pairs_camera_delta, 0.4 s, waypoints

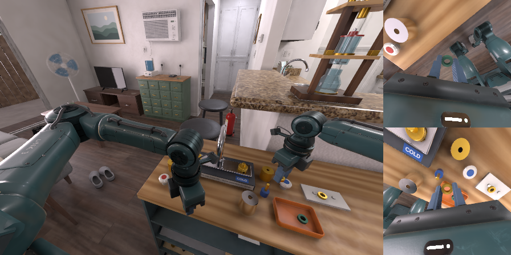R 308 169 462, -1 86 52, 89 -22 39, 25. L -12 218 381, 0 86 52, 37 48 -80, 26. Base. Camera 490, 0 -86 -51

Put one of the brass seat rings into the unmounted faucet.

R: position x=+1 y=+1 z=-1 grip=-25 | L: position x=+1 y=+1 z=+0 rotation rx=-0.2 ry=+0.0 rz=-0.4 grip=-26 | base forward=+0 left=-56 turn_left=+0.0
